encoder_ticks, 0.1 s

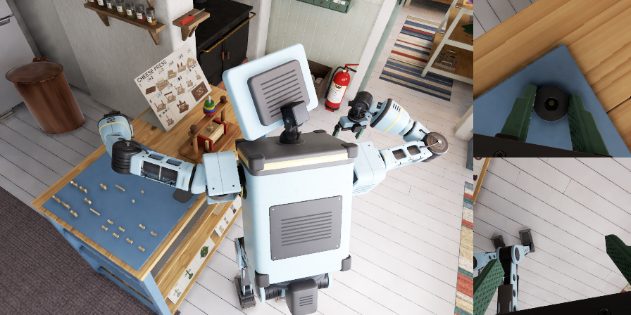R joints 134 90 -83 137 -77 102 -132, 326 -380 939, 1 -1 -100, 1 -100 1, 110. L joints -35 112 46 64 110 -56 -7, 570 637 824, 31 3 -95, 6 -100 -1, 34. Torso joints 333. Base. Camera -501 345 1892, 63 -16 -76, -20 -98 4
3570,3070,1100,3610,1173,3211,550,110,1648,3323,2567,2778,3298,1416,1969,34,333,0,0,2048

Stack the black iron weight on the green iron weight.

3570,3070,1100,3610,1173,3211,550,110,1662,3321,2566,2783,3292,1405,1973,25,333,0,0,2048
